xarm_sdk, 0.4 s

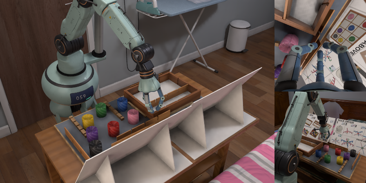R 547 107 108, 30 1 -95, 95 1 30, 18, tips 0 -17 146, 14 8 147, -15 8 147. Base. Camera 1299 -524 869, -67 48 -56, 59 80 -1
arm.set_servo_cartesian([547.5, 107.5, 108.3, 162.7, -0.3, 90.7])
arm.set_gripper_position(108)
arm.move_thumb(0.0, -17.4, 146.3)
arm.move_index(14.5, 8.4, 146.6)
arm.move_middle(-14.8, 8.2, 146.8)
base.move(0.0, 0.0, 0.0)

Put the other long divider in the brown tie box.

arm.set_servo_cartesian([547.3, 108.4, 100.9, 162.6, -0.6, 90.1])
arm.move_thumb(0.0, -18.0, 146.3)
arm.move_index(14.8, 8.5, 146.8)
arm.move_middle(-15.0, 8.2, 146.8)
